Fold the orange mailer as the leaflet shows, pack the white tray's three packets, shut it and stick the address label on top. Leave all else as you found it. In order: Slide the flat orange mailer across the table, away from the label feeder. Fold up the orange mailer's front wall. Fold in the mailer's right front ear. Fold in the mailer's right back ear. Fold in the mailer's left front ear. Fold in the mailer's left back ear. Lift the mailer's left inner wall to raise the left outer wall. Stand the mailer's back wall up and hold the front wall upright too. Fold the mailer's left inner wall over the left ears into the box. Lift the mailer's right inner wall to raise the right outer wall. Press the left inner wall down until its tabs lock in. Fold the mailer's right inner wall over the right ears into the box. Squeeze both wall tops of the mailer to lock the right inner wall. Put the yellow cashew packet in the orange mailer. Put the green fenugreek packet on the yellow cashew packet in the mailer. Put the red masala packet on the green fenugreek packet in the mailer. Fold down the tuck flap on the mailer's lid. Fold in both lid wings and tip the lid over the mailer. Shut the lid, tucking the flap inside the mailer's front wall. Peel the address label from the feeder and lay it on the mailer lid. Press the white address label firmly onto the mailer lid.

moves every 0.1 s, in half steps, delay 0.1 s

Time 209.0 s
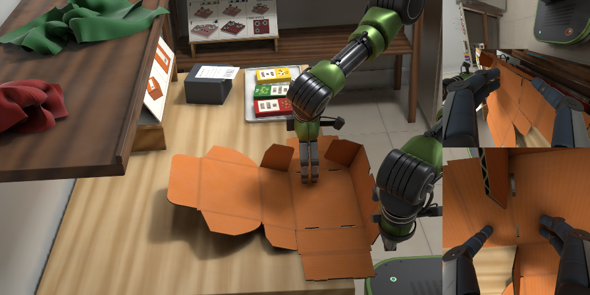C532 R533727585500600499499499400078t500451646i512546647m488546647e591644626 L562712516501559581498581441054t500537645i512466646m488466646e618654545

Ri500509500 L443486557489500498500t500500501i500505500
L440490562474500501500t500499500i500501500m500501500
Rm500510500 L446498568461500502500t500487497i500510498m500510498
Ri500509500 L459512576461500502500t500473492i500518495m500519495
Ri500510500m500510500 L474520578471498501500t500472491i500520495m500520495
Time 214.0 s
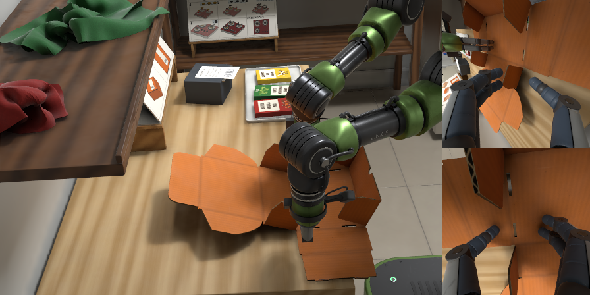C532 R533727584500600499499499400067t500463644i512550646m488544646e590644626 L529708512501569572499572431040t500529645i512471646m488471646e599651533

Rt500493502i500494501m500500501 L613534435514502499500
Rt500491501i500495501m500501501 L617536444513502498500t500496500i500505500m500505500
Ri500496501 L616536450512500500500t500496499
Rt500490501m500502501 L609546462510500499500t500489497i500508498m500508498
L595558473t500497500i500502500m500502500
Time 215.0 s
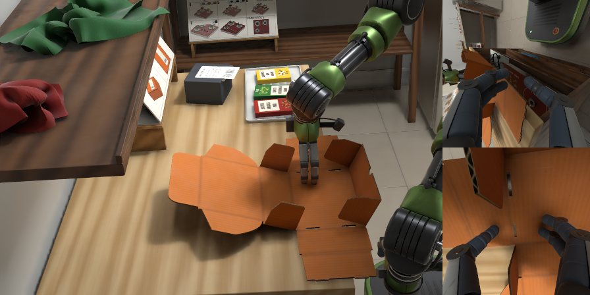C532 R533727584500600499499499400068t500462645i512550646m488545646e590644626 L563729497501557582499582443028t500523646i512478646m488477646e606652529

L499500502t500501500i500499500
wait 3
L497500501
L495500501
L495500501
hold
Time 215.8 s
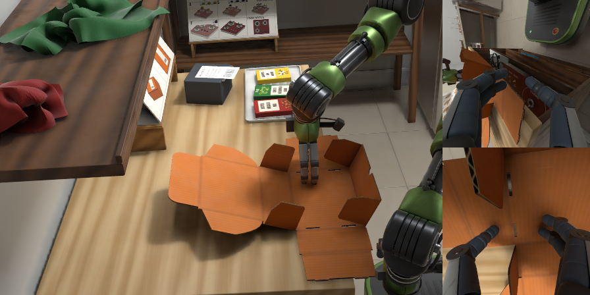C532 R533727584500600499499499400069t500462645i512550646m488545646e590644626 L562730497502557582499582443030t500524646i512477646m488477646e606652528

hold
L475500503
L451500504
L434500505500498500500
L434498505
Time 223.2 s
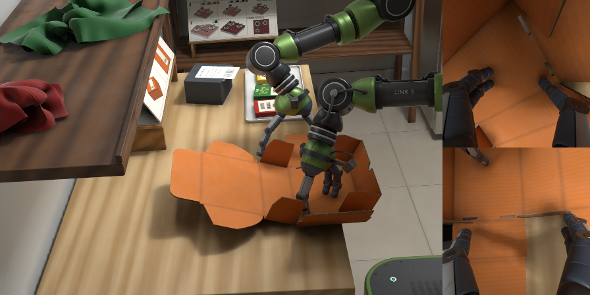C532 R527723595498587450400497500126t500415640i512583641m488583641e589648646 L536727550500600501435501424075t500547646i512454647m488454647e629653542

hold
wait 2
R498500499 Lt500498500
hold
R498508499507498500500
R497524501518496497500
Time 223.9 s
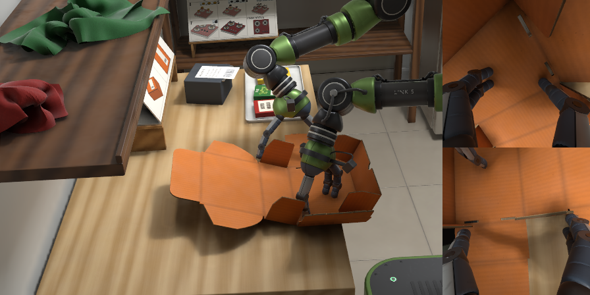C532 R527723595499587451400499500126t500414640i512584641m488584641e588648646 L536727550500600501435501424075t500547645i512454647m488454647e629653542

R497528498517492494500
R497520493505490496500
R500508488488490497500
R503502490472490500500
R506500490462490501500
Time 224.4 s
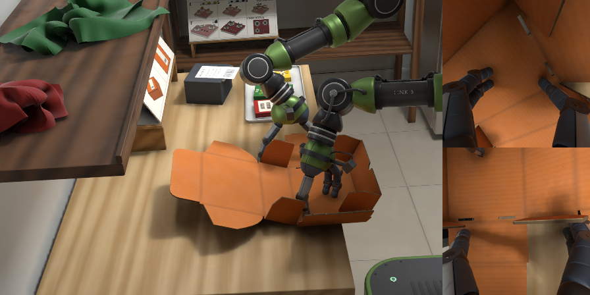C532 R527727595504588454400501495126t500414640i512586640m488584641e583646644 L536727550500600501435501424075t500547645i512454646m488454647e629653542

R511500490456488499500
R514500488455486501500i500496502 Lt500498501
R521500489454486503500
R527498490454488503500 Li500500502
R534498494454490503500i500495503
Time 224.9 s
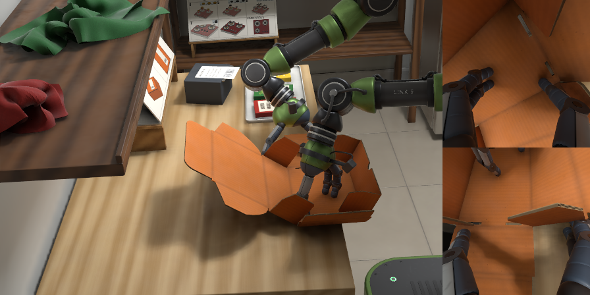C532 R530727592507569428401498488126t500414640i512587639m488584641e580645647 L536727550500600501435501424075t500547646i512455647m488455647e629653542

R540498496456490504500
R549500496457492505500i500493504
R545502494465496507500 Li500500501
R534506490477506507500i500491505 Lm500499500
R523506486487512506500
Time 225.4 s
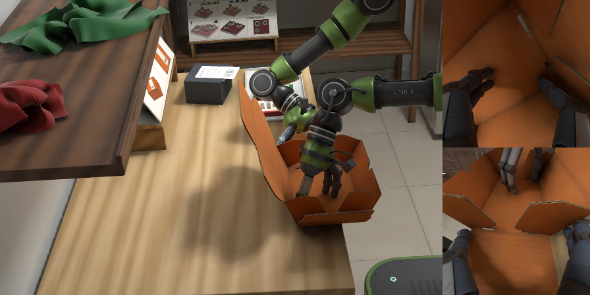C532 R538726591509543410402490485126t500414640i512588638m488584641e582646649 L535727550500600501434501424075t500546646i512454647m488455647e629653542

R515506483491516504500i500490506
R512506484492518505500i500489506
R509504482492518505500t500501500i500487506
R505500484495516504500i500486507
R500494488498510503500t500504502 Lt500499500
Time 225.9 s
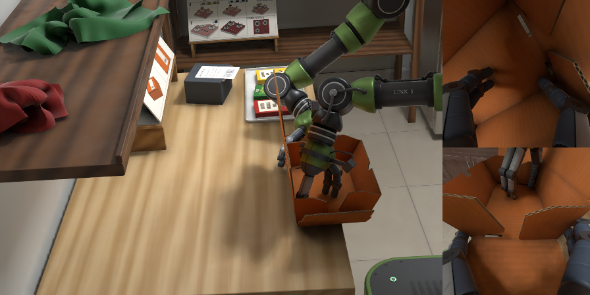C532 R539727588496537407401485499126t500411637i512587639m488584641e591649651 L536727550500600500434500424075t500547646i512455646m488455646e629653542

R496488491498506503500i500488506 Lm500498501
R495484492499502506500t500506503
R495484492t500507504 Lt500498500
R497488493
R496492495t500507504
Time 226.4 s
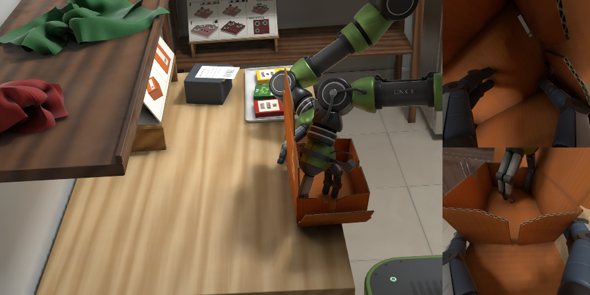C532 R539725588492536407402482502126t500412637i512583641m488584641e595650651 L536727550500600500434500425075t500547645i512455646m488455646e629653542

Rt500508505 Li500499502
Ri500491504
Rt500509505 Lm500497501
Ri500492504 L504522500
Rt500509505i500493503 L504502500
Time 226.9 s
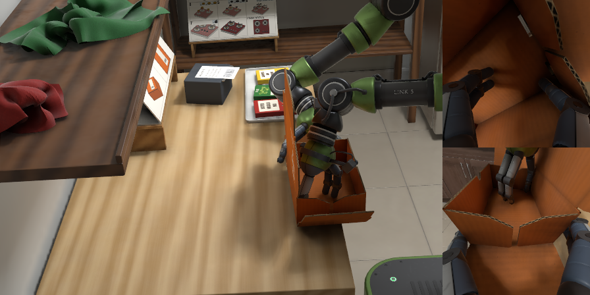C532 R539724588492536407402483502126t500413638i512583641m488584641e595650651 L536727550500600501434501425075t500547645i512455646m488455646e629653542

Rt500509505 L505476499
L508434495499498502500
Rt500508504i500494503 L508396491502496501500t500495500i500502500m500502500
L513386487509488501500t500496500i500500499
L515394483518478497500t500495500i500504498m500507499
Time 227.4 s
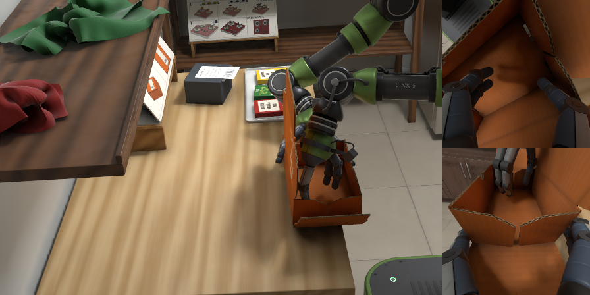C532 R538724587492536407402482502126t500416640i512584641m488584641e595651651 L536715549500600501436501423072t500543646i512455648m488453647e632653542

Rt500506503 L513410478529466494500t500495500i500508499m500510499
L510424471537458492500t500492499i500504499m500504499
Rt500505502 L508438456542456488500t500497500i500502500m500502500
L507448437545456487500t500495500i500508500m500508500
L506460413548460487500t500495500i500512500m500512500
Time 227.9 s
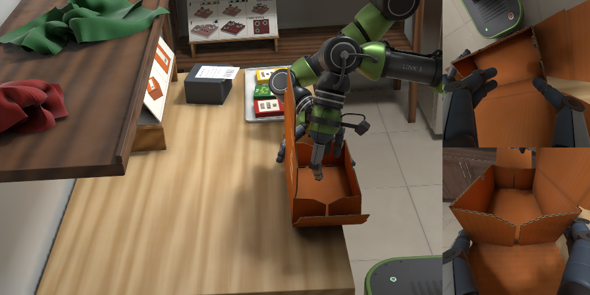C532 R538724587491536407402482502126t500416640i512584640m488584641e595651651 L539696543501596527460525412059t500536645i512460647m488461646e629653546

Rt500504502 L505472394549464485500t500491500i500512500m500512500
R503500499 L503482378550468483500t500492500i500508500m500508500
Rt500503502 L503490369550472483500t500489498i500507499m500507499
L503510367546478485500t500498500i500503500m500503500
Rt500503502 L503530369541484485500t500494499i500506499m500505499
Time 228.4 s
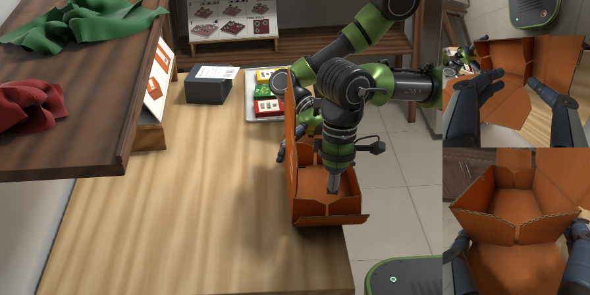C532 R538724587491536407402482502126t500416640i512584641m488584641e595651651 L539691519500578562488562422033t500524645i512474646m488475646e611654541

L502546375536488487500t500485495i500514496m500513497
Ri500494503 L502558387532490489500t500498500i500502500m500502500
L503576420523492493500t500504502i500498501m500498501
L504594458512494496500
Rt500504502 L504592505505498499500
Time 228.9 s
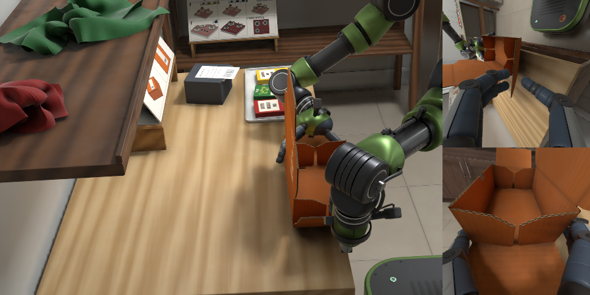C532 R538724587491536407402482502126t500415640i512583641m488584641e595651651 L540703495499559581500581441025t500521645i512479646m488479646e598649523

Rt500503501 L503578541504500500500
Ri500495502 L503564565504500500500
L502554571505500499500
L503534550
Ri500496502 L502516527
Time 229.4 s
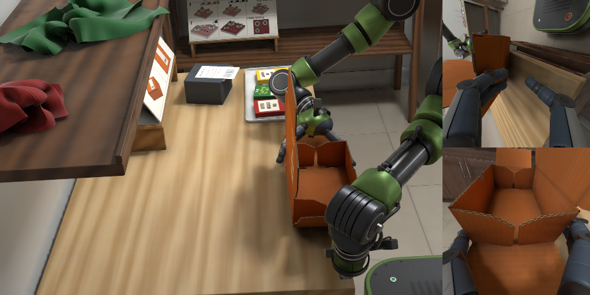C532 R538724587491536407402482502126t500415639i512583641m488584641e595651651 L540720504500555584500584445029t500524646i512477646m488477646e598650526

Ri500497502
hold
Ri500497502
hold
L502498501
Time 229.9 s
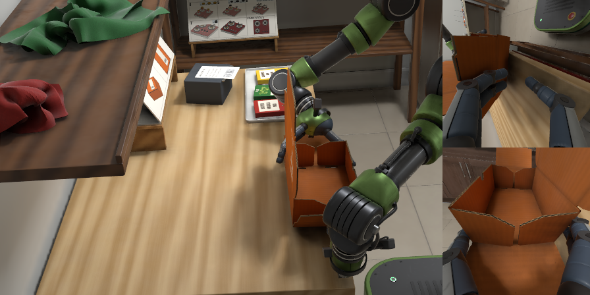C532 R538724587491536407402482502126t500415639i512584641m488584641e595651651 L540721506500555584501584445029t500524646i512477646m488477646e599650527

Ri500496502 L503496499
hold
Rt500502502
hold
hold
Rt500503501i500497501
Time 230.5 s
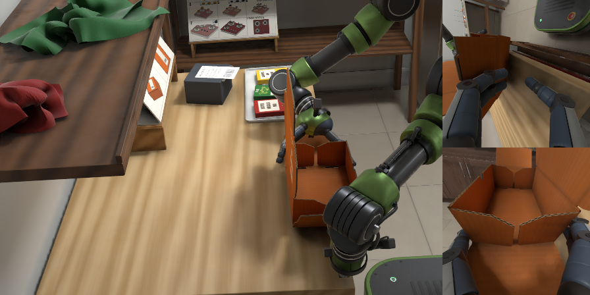C532 R538724587491536407402482502126t500414640i512584641m488584641e595651651 L540721506500555584501584445029t500524646i512477646m488477646e599650527

hold
L499490509
L491474523
Rt500502501 L488460539
L492456553499500502500
Ri500496502 L497456563499502502500
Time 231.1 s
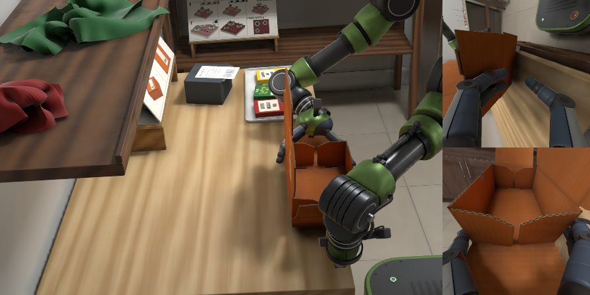C532 R538724587491536407402482502126t500415639i512585640m488584641e595651651 L538715511500555583500583445029t500524646i512477646m488477646e601651531

L501458568497502501500
L503466569497502501500
L504480572496500500500
L505494570488500500500
L503502565478500501500
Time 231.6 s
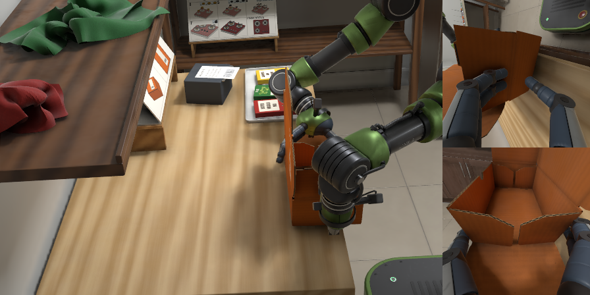C532 R538724587491536407402482502126t500415639i512585640m488584641e595651651 L538709526500559581500581441029t500524646i512478646m488477646e609653540

Ri500496503 L503506553466500503500
L505508543453500505500i500498501
Rt500503502 L506508534447498508500i500496502
L506506525442498512500m500497502
Ri500494503 L506506517441496516500i500495502
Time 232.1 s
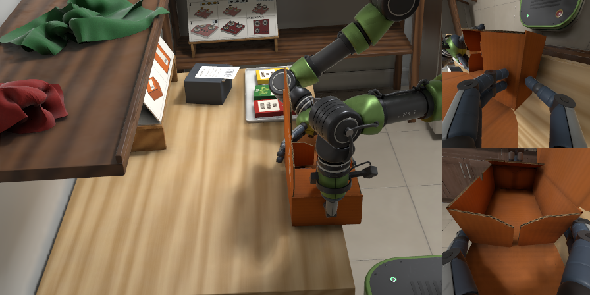C532 R538724587491536407402482502126t500414639i512586640m488584641e595651651 L538711535497583556498556417029t500524646i512478646m488477646e622654547

Rt500503502 L505508515442496519500
L504512512444494523500m500501500
L504514509446492524500m500501499
Ri500494502 L505522508452492525500
L503530507461494526500i500501500
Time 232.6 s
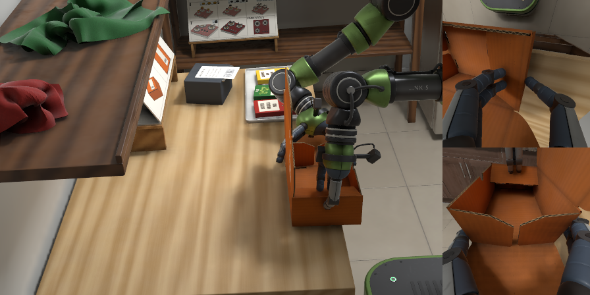C532 R538724587491536407402482502126t500414639i512584641m488584641e595651651 L538714536481597517497517401031t500524646i512474647m488477647e636652545

L502542504471494522500i500502500
Rt500504502 L502548501478496517500i500503499
Ri500496502 L502542497486496512500t500498499
L502526492491498507500t500493498i500506498m500504499
L503512490
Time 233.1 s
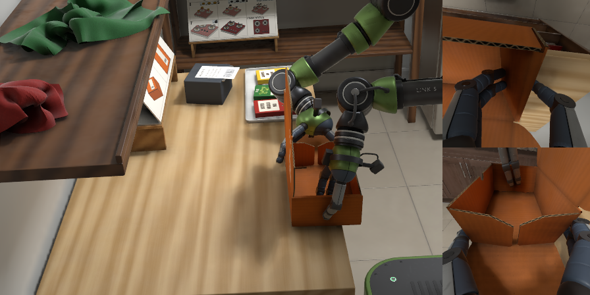C532 R538724587492536407402482502126t500414639i512583640m488584641e595651651 L538722536469595501499500400029t500522645i512475646m488477646e639651542

L502504489
Ri500497503 L503502488t500496499i500505499m500504499
L503502488i500506499m500505499
Ri500497502 L502502489497500501500t500496499i500507499m500506499
Lt500495499m500506499
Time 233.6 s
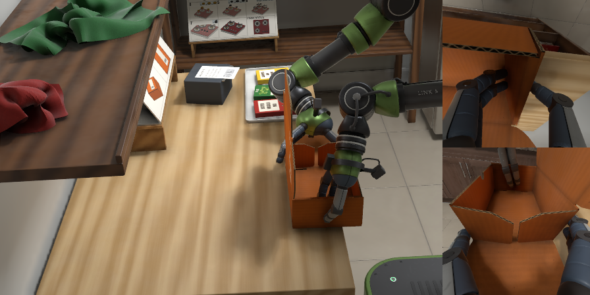C532 R538724587492536407402482502126t500415640i512584641m488584641e595651651 L538722534469595500499499400022t500518644i512478646m488480646e640651543

Lt500494498i500507498m500507498
Lt500493498i500508498m500507498
L502502501t500492497i500509498m500508498
Rt500502501i500497501 Lt500491497m500509498
Lt500490497i500510498
L502502501498498499500t500489496i500510497m500509497
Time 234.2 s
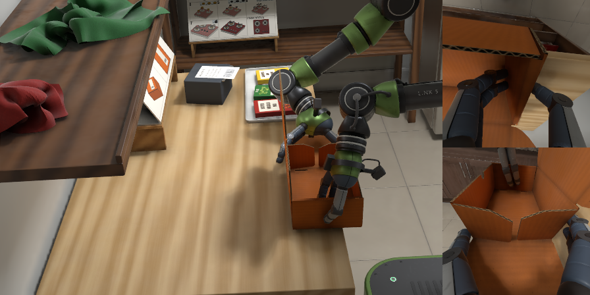C532 R538724587492536407402482502126t500415640i512584641m488584641e595651651 L538722534469595499499499400021t500518644i512479646m488481646e640651543

Rt500502501 Lt500488496i500510497m500510497
Lt500487495i500511497m500511497
Rt500502501i500498501
Lt500485494i500511496m500511496
Rt500501501
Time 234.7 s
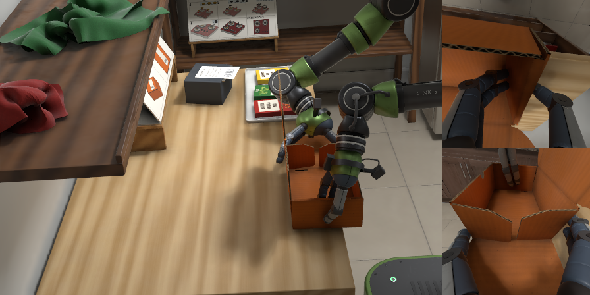C532 R538724587492536407402482502126t500415640i512584641m488584641e595651651 L538722534469595498500498400019t500518644i512481646m488482646e639651542

Lt500484493i500512496m500512495
hold
Rt500502501 Lt500482493i500513496m500513496
hold
Lt500481492i500514495m500514495
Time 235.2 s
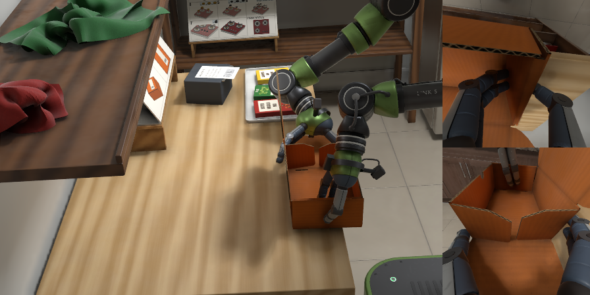C532 R538724587492536407402482502126t500414639i512584640m488584641e595651651 L538722534469595498500498400018t500517644i512481645m488482645e639651543

hold
Lt500480491i500516495m500516494
hold
Rt500503501 Lt500478490i500517494m500517494
hold
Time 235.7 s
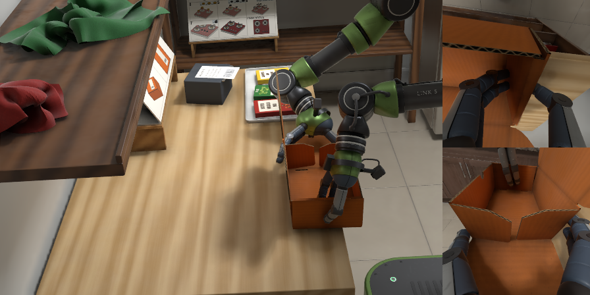C532 R538724587491536407402482502126t500414639i512584640m488584641e595651651 L538722534469595498500498400016t500517644i512483645m488484645e639651543

Lt500477489i500516494m500517493
hold
Lt500476488i500516494m500517493
Lm500516494
Rt500502501i500496502m500497501 Lt500479489i500513495m500516494
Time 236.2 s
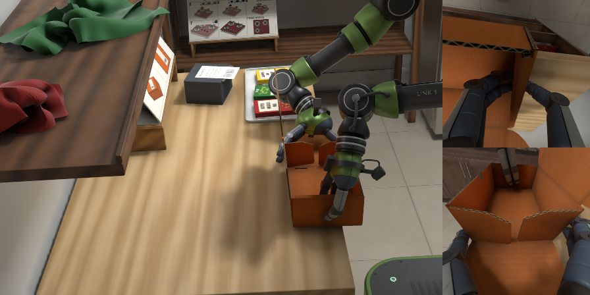C532 R538724587491536407402482502126t500414638i512586639m488584641e595651651 L539723533470595498500498400004t500510642i512490643m488489644e639651543

Rt500504502i500495502m500495502 Lt500478488i500514494m500517493
Rt500507504i500492504m500493504 Lt500477488i500515494m500518492
Rt500509504i500491504m500493503 Lt500476487
Rt500511505i500490505m500493503
Rt500509504i500491504m500496501
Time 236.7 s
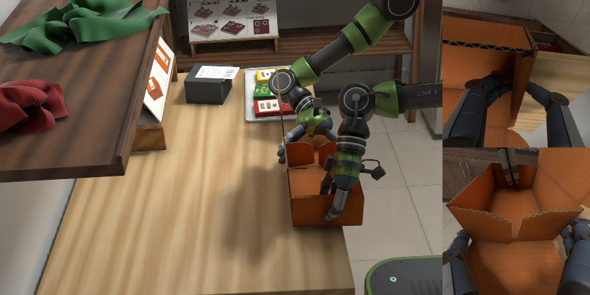C532 R538724587492536407402482502126t500416639i512585640m488578643e595651651 L539723533470595498500498400003t500510642i512490644m488490644e639651543

Rm500496502
Ri500493504 Li500516492m500519491
Rt500509504i500492504m500495502
Lt500479489i500514494m500517493
Rt500508504i500492504m500496502 L501498505t500481491i500511495m500515494
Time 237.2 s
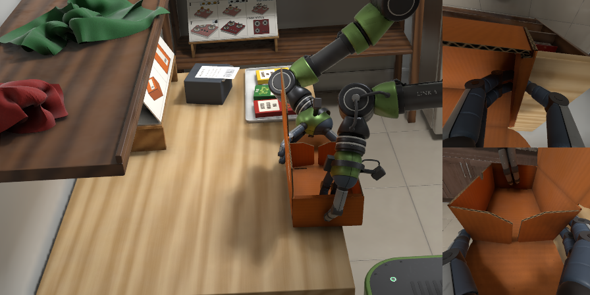C532 R538724588492536407402482502126t500416639i512584640m488578644e595651651 L538723533470595498500498400003t500510642i512490644m488490644e639651543

Ri500493504 Lt500488495i500507497m500509496
L500498507t500498499i500501500m500502499
Rt500507503i500494503 L499498509t500500499i500499500m500499500
Rt500505503i500495503m500498501 L497500512501500498500t500501499i500497500m500497500
R501496503t500503501i500497501m500499500 L495502513t500498499i500499500m500499500
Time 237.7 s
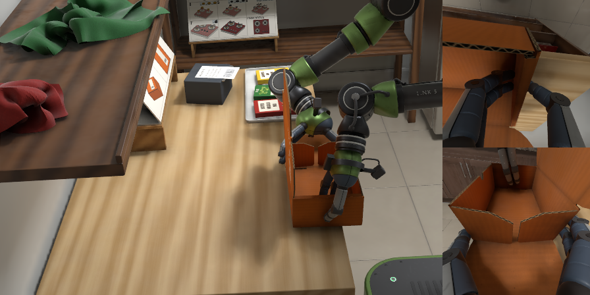C532 R538724588492536407402482502126t500417640i512583641m488578644e595651651 L538723534470595498500498400009t500515643i512489644m488489644e639651542

R501490522t500501500i500499500m500499500 L492502516500502496500t500498499i500498500m500498500
R502484539t500499499i500501499m500501499 L491504515500502496500t500504500i500492501m500492501
R505482547t500497498i500503498m500503498 L491502515501502494500t500516502i500483502m500483502
R507482551t500500501i500497502m500499501 L494502515501500494500t500510502i500490502m500490502
R513484552t500508504i500491504m500494502 L495502513500500496500t500514501i500486501m500486501
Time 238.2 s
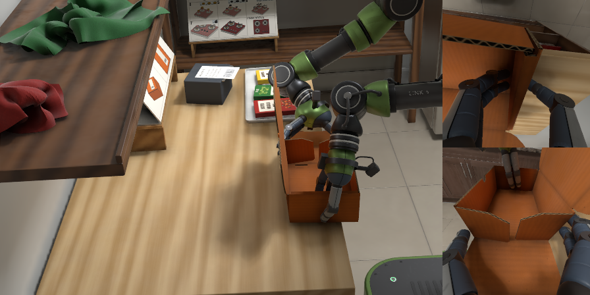C532 R538721595491536407402482502126t500414638i512585639m488580643e599652654 L537724537474596499499498400032t500526645i512477646m488476646e635652542

R520486549501498505500t500518508i500484507m500484506 L493502512499500495500t500505501i500494501m500494501
R524482542507494516500t500501501i500498502m500501500 L493502508499502495500t500511500i500488500m500488500
R529480534511490525500t500503503i500497503m500501501 L495506504500502496500
R531480526514486532500 L497514501t500506500
R533482519514482534500t500508503i500502499m500496501 L500520500501500498500i500497500
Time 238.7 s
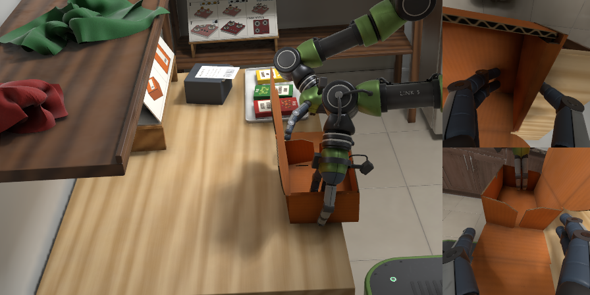C532 R544717604491540409405469496126t500423644i512576645m488576646e610653655 L535725539477597499498498400056t500537645i512464646m488464647e631653543

R533486515514478534500t500517505i500496501m500488504 L502524501
R532490512514476532500t500507501i500495502m500496501 L502524501
R531496511513474529500t500504500i500491502m500495500
R529498510511474528500t500500498i500486501m500492499 Li500497503
R527502509512474530500t500502499 Li500496504
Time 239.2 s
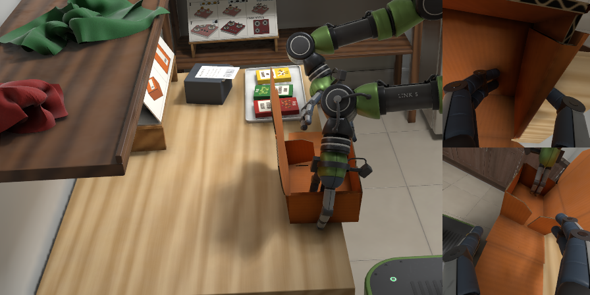C532 R551716608497548412418448475116t500434646i512567647m488565647e620654656 L535727540478597501498500400056t500538645i512466644m488463647e630653543

R527504509510476534500t500509499i500489499m500493499
R526506511510478534500t500505501i500498501m500498500 Li500495505
R525508513507478535500t500515502i500491502m500491501 Li500494505
R525512513507478535500t500504500i500495500m500496500 Li500494505
R522514513507478535500t500509499i500490499m500490499 Li500493505
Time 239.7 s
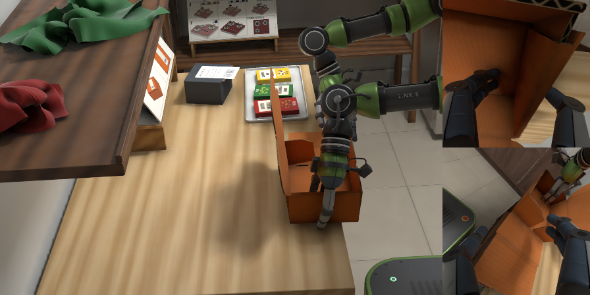C532 R557717611499553415440432458091t500446647i512554648m488555647e630653656 L535726539478597501498501400056t500538645i512466645m488463647e630653543

R518518513506476534500t500506499i500492499m500492499 Li500492505
R515520514505476535500t500509500i500495500m500493500
R515522514505476535500t500500499i500499500m500498500 Li500491504
R514524515505478535500t500506500i500492500m500492500 Li500490504
R513526517505478535500t500503500i500497500m500497500
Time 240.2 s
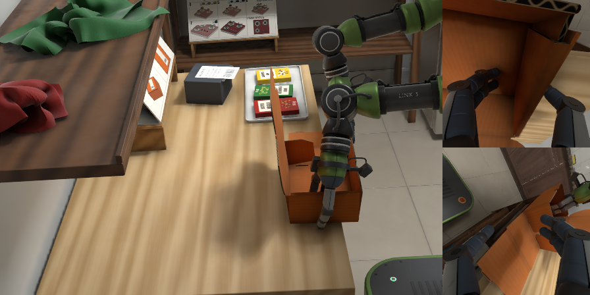C532 R561722614499556417470421447077t500452646i512547647m488546647e638652657 L535726539478598502498501400056t500538645i512466646m488463647e630653543

R510526518503478534500t500513499i500491500m500491500 Li500489504
R509528520505476535500t500504500i500496500m500496500 Li500488504
R507524516503480530500t500505500i500489500m500490500
R504516509502488520500t500512498i500489499m500489499 Li500487503
Rt500502500i500499500m500499500
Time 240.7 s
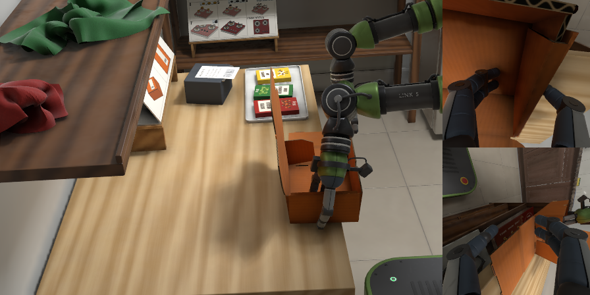C532 R564727618499557418498418443055t500463645i512535647m488535647e644651656 L535726539478597502498501400056t500538645i512465647m488463647e630653543

R497502501t500504500i500497500m500497500 Li500486503
Rt500499501i500499500m500500501
Ri500498500m500498500 L503524499i500486503
R492502502t500505500i500495500m500495500 Li500485503
R473504510501502498500t500506499i500496499m500495499
R456508518500506500500t500502500i500498500m500498500 Li500484503
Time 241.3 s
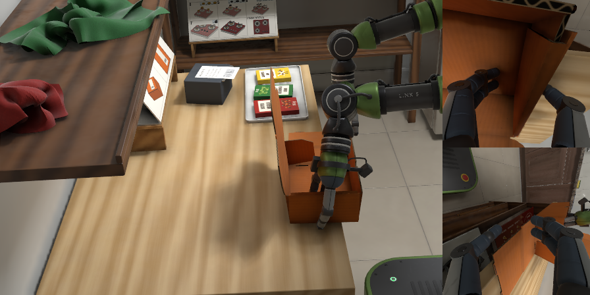C532 R562728619498557418499418443044t500469645i512530647m488530647e643651656 L535726539478597502498501400057t500538645i512465647m488463647e630653543

R447510522500508500500t500505500i500495500m500495500
R453506521
R470494512t500505500i500495500m500495500 Li500483502
R487472502t500504499
R501444494t500514496i500490498m500490498 Li500482502
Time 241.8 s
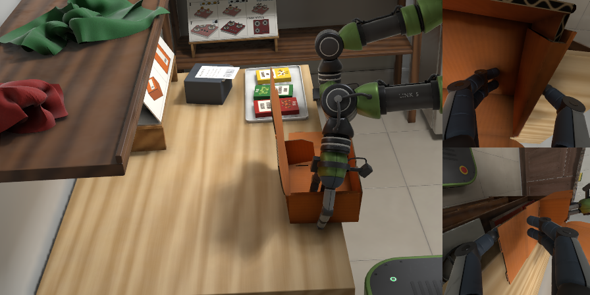C532 R554727622495557418497418443033t500475645i512525646m488525646e637652655 L535726539478598502498501400057t500538645i512465646m488463647e630653543

R505420487t500502500i500499500m500498500
R498408476t500498501
R492406463t500493502i500503501m500503501 Li500482502
R484410449t500496501
R478418436 Li500481502
